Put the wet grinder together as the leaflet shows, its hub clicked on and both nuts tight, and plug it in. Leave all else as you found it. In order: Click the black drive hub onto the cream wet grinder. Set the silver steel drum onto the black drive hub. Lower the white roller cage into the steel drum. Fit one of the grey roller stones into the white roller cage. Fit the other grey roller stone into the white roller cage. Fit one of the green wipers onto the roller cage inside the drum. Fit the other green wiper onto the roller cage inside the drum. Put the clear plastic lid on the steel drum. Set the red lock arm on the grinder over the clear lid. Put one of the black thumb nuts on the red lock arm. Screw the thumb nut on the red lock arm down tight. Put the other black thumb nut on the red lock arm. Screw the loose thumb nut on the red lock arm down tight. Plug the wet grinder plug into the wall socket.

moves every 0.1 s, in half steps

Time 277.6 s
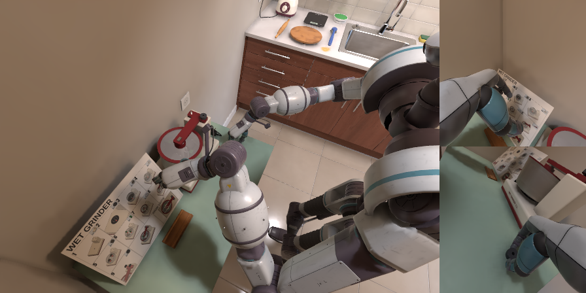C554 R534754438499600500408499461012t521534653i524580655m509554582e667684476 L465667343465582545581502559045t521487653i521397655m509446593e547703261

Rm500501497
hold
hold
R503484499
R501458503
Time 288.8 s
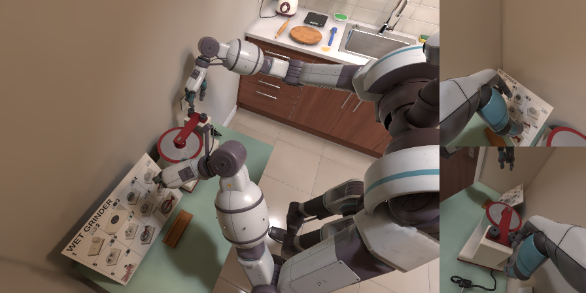C554 R480691452500600500439500421028t521523653i522588654m508554593e600665481 L465667343465582545581502559045t521487653i521397655m509446593e547703261

R519500487i499505501
R514500484i499506501
R509500480i499506501
R506504477i499506501
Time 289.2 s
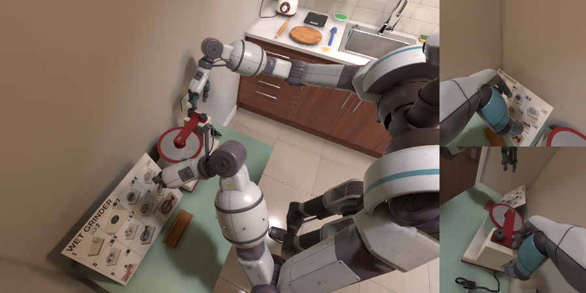C554 R484691450500600500439500420028t522523653i522589654m508554593e603666482 L465667343465582545581502559045t521487653i521397655m509446593e547703261

R498504474i499507501
R492502474i499508501
R485502476i499511501
R477502480i498513501
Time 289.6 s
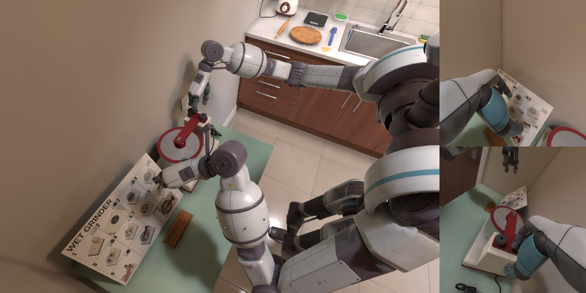C554 R484691444500600500440500420027t522523653i523588654m508554593e602667481 L465667343464582545581502559045t521487653i521397655m509446593e547703261

R472502488500500500500i497513500
R472500497i496512500
R478500501
Ri498501500
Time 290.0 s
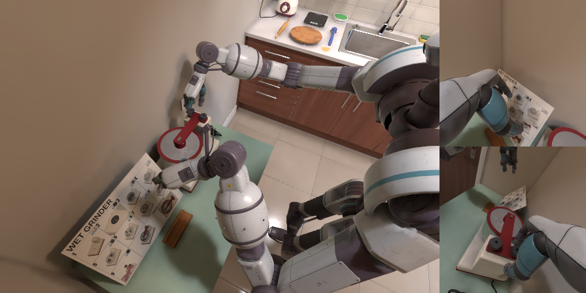C554 R479691442500600500440500420034t522523653i521601655m508554593e597667478 L465667343464582545581502559045t521487653i521397655m509446593e547703261

Ri500496500
R502500501i501493500
Ri501492500
Ri501491499
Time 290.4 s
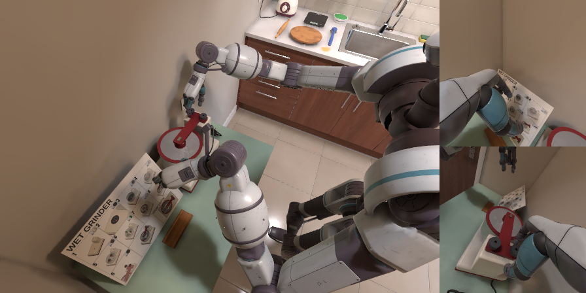C554 R479691442500600500440500420034t522523653i521600655m508554593e597667478 L465667343464582545581502559045t521487653i521397655m509446593e547703261

Ri501490499
R499500504i501490499
R491500508i501490499
R485500512i501489499
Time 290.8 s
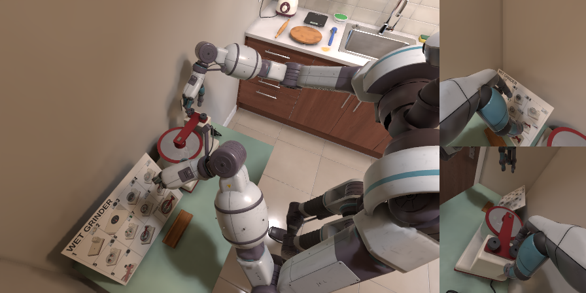C554 R478691442500600500440500420032t522523653i521597655m508554593e597667478 L465667343464582545581502559045t521487653i521397655m509446593e547703261

R483500519
R485500525i501489499
R490500528i501488499
R499500529
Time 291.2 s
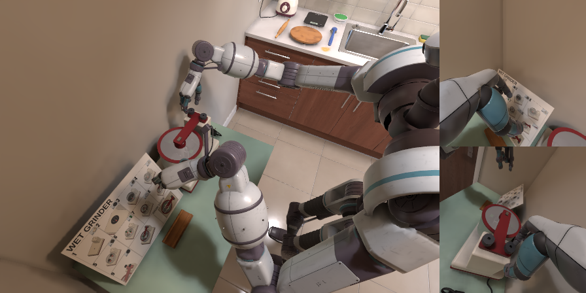C554 R474691446500600500440500420032t521523653i521596654m508554593e594666477 L464667343465582545581502559045t521487653i521397655m509446593e547703261

R507498528i501488499
R515498524i501488499
R519500519
R523500512i501490499
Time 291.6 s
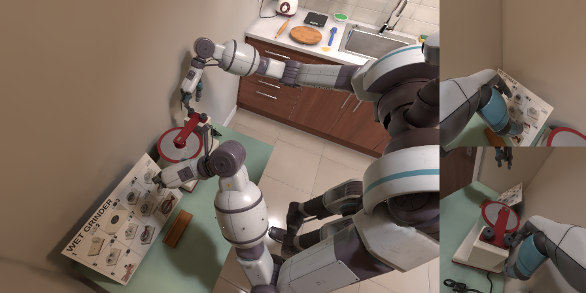C554 R476692451500600500439500421028t521523653i522588654m508554593e596665479 L464667343465582545581502559045t521487653i521397655m509446593e547703261

R527498507i500495500
R525500502i499500500
R522502497i499507501
R520502492i499509500
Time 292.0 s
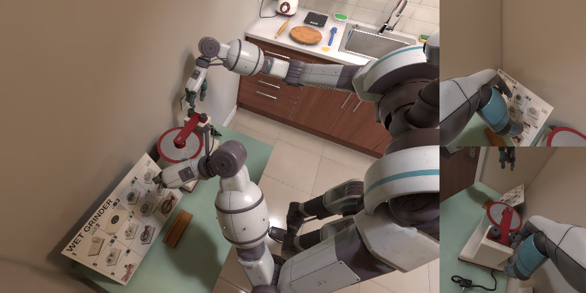C554 R481691452500600500440500420026t522523653i522586654m508554593e601666481 L465667343465582546581502559045t521487653i521397655m509446593e547703261

R517500487
R515500482i499506500
R510502476i499506501
R502502475i499507501e500500500
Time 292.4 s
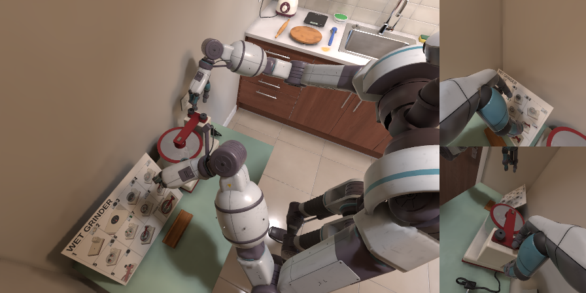C554 R484691449500600500440500420028t522523653i522589654m508554593e604667482 L465667343465582545581502559045t521487653i521397655m509446593e547703261

R494500475i499507501
R487500476i499509501
R480500478i498511501
R476500483i497512501
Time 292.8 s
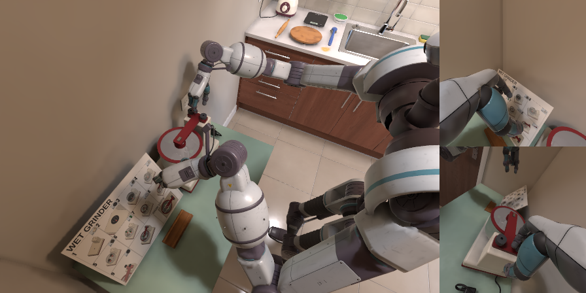C554 R484691444500600500440500420028t522523653i523588654m508554593e602667481 L465667343464582545581502559045t521487653i521397655m509446593e547703261

R472502490i497513500
R468502500i497510500
R470502507i497504499
R477500511i498500500
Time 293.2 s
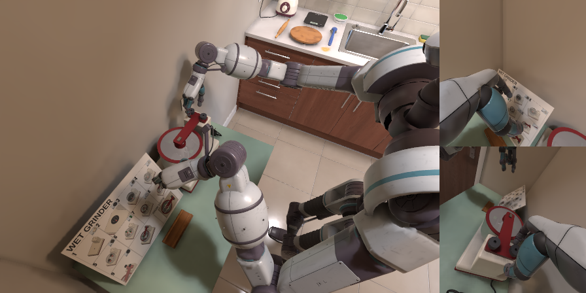C554 R477692443500600500440500420034t522523653i520601655m508554593e597667478 L465667343464582545581502559045t521487653i521397655m509446593e547703261

R485500514i501494500
R488498517i501493500
R491498520i501492500
R496500524i501492499
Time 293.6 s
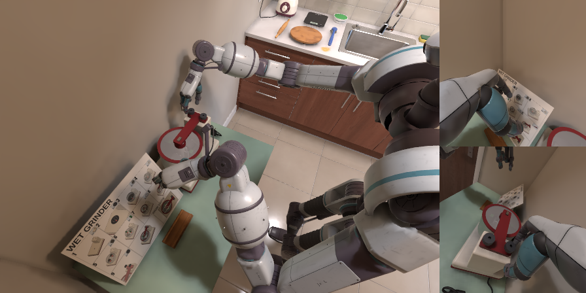C554 R475691446500600500440500420034t522523653i521599655m508554593e594665478 L465667343464582545581502559045t521487653i521397655m509446593e547703261

R504500527i501491499
R511500525i501491499
R518500521i501490499
R523500514i501490499
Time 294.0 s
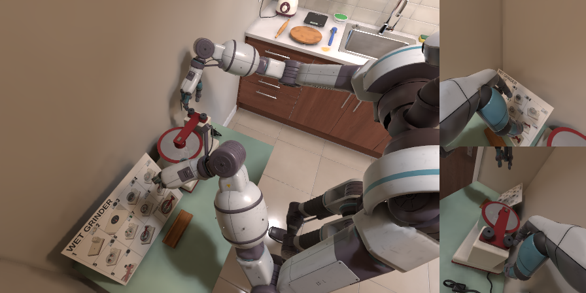C554 R475692451500600500439500420033t521523653i521597654m508554593e596665479 L464667343465582545581502559045t521487653i521397655m509446593e547703261

R527500507i501489499
R529500501
R527500495i500498500
R522502491i500503501
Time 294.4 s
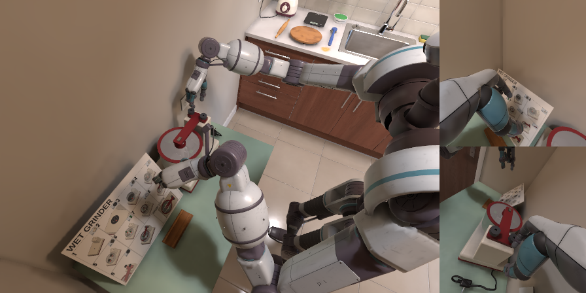C554 R480692452500600500440500420027t521523653i522587654m508554593e601666481 L465667343465582545581502559045t521487653i521397655m509446593e547703261

R517500487i499505501
R512502483i499506501
R508502477
R502502475i499507500
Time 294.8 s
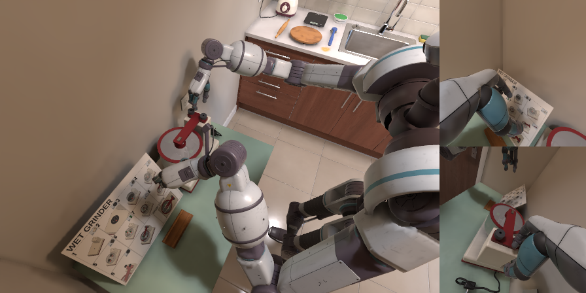C554 R484691449500600500440500420028t522523653i522589654m508554593e604666482 L465667343465582545581502559045t521487653i521397655m509446593e547703261

R496502473
R490502473i499510501
R482502477i498512501
R473500480i498513501
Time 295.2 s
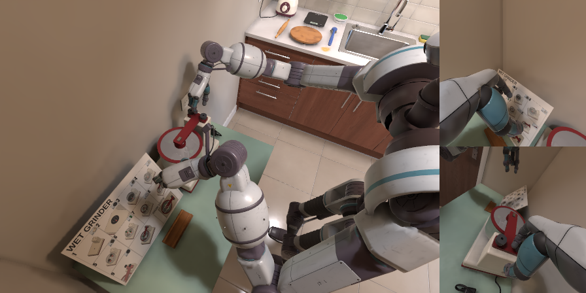C554 R483692444500600500440500420028t522523653i523589654m508554593e602667480 L465667343464582545581502559045t521487653i521397655m509446593e547703261

R460500480i497512500
R454500480
R471502486i498503500
Ri501495500
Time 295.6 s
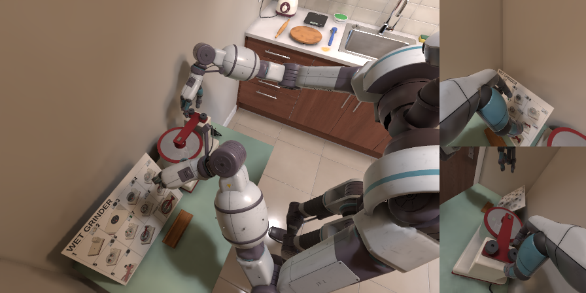C554 R476692439501600500440500420034t522523653i521601654m508554593e595667477 L464667343465582545581502559045t521487653i521397655m509446593e547703261

Ri501493500
hold
R500500500i500497500
hold
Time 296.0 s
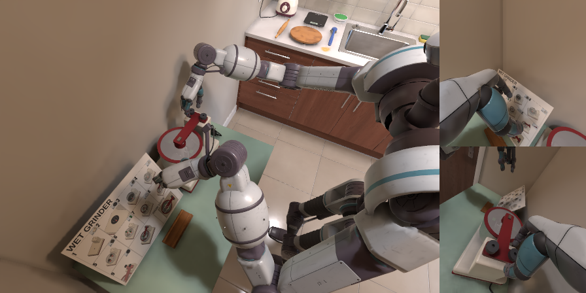C554 R476692440500600500440500420031t522523653i522595655m508554593e595667477 L465667343464582545581502559045t521487653i521397655m509446593e547703261

R496502501i500499500
hold
hold
hold
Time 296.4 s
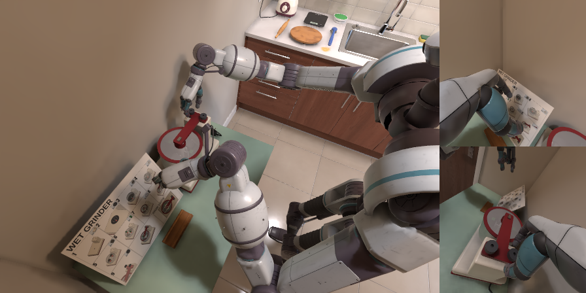C554 R476692440500600500440500420031t521523653i522594655m508554593e595667477 L465667343465582545581502559045t521487653i521397655m509446593e547703261

R501502504
R499502508
R499502510
R498500512
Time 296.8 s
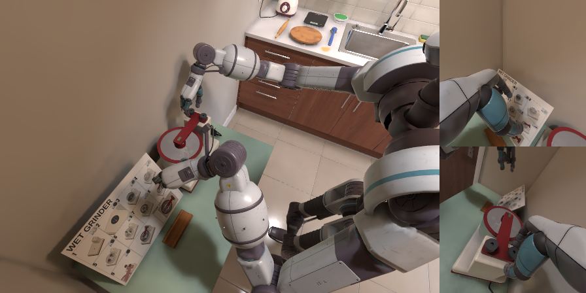C554 R476692441500600500440500420031t522523653i522594655m508554593e595667477 L465667343465582545581502559045t521487653i521397655m509446593e547703261

R500500513
R500500513
R498500512
R495500513i500497500
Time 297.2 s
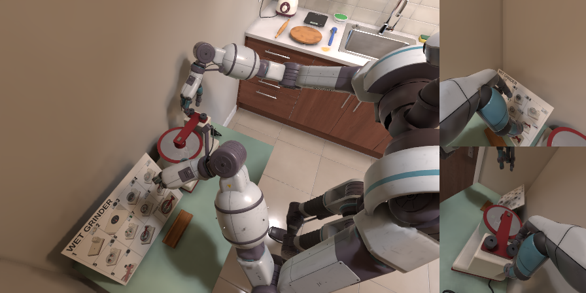C554 R476692443500600500440500420032t522523653i522596655m508554593e595667477 L465667343464582545581502559045t521487653i521397655m509446593e547703261

R495500513i500496500
R495500513i500494500
R495500513
R497500514i500492499
